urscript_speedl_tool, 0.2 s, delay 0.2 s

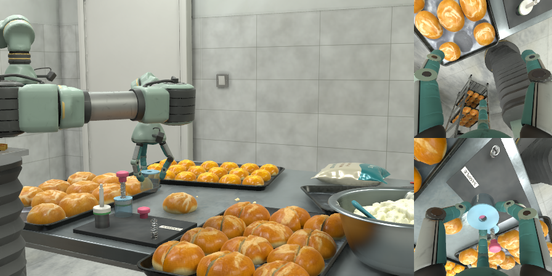R -162 294 1455, 0 100 0, -100 0 8, 51, tips 0 -33 146, 29 17 146, -29 17 146. L -522 136 1492, 0 100 0, 92 0 -38, 142, tips 0 82 147, 71 -41 147, -71 -41 147. Camera 456, 0 13 99, 100 1 0

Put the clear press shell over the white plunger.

speedl(in_tool([0.028, 0.194, -0.067, -0.02, 0.04, 0.09]), a=5) # right
rq_move(191) # right
set_thumb([0.000, 0.000, 0.000]) # right
set_index([0.000, 0.000, 0.000]) # right
set_middle([0.000, 0.000, 0.000]) # right
speedl(in_tool([0.000, -0.002, 0.000, 0.00, 0.00, 0.00]), a=5) # left
rq_move(0) # left
set_thumb([0.000, 0.000, 0.000]) # left
set_index([0.000, 0.000, 0.000]) # left
set_middle([0.000, 0.000, 0.000]) # left
